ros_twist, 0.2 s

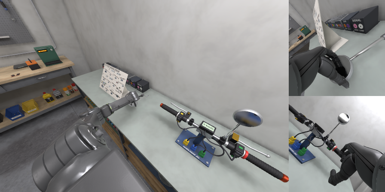R 390 -210 159, 62 16 -77, 74 19 64, 31, tips 12 9 91, 13 69 91, 5 36 62, -8 34 55, -18 32 50. L 503 572 82, 19 4 -98, -17 -98 -7, 78, tips 12 8 104, 18 -83 106, 3 -82 105, -11 -78 102, -24 -78 90. Base. Head 43 40. Camera 115 60 691, 56 53 -64, 69 -73 0

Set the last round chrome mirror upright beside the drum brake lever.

right_twist: {linear: {x: 0.000, y: 0.000, z: 0.000}, angular: {x: 0.00, y: 0.00, z: 0.00}}
right_gripper: {position: 0.031}
right_thumb: {thumb_x: 0.000, thumb_y: 0.000, thumb_z: 0.000}
right_index: {index_x: 0.000, index_y: 0.000, index_z: 0.000}
right_middle: {middle_x: 0.000, middle_y: 0.000, middle_z: 0.000}
right_ring: {ring_x: 0.000, ring_y: 0.000, ring_z: 0.000}
right_little: {little_x: 0.000, little_y: 0.000, little_z: 0.000}
left_twist: {linear: {x: 0.015, y: -0.109, z: 0.131}, angular: {x: 0.26, y: -0.05, z: -0.67}}
left_gripper: {position: 0.063}
left_thumb: {thumb_x: 0.000, thumb_y: 0.000, thumb_z: 0.000}
left_index: {index_x: 0.000, index_y: 0.000, index_z: 0.000}
left_middle: {middle_x: 0.000, middle_y: 0.000, middle_z: 0.000}
left_ring: {ring_x: 0.000, ring_y: 0.000, ring_z: 0.000}
left_little: {little_x: 0.000, little_y: 0.000, little_z: 0.000}
cmd_vel: {linear: {x: 0.000, y: 0.000}, angular: {z: 0.00}}
head: {pan: 0.00, tilt: 0.00}
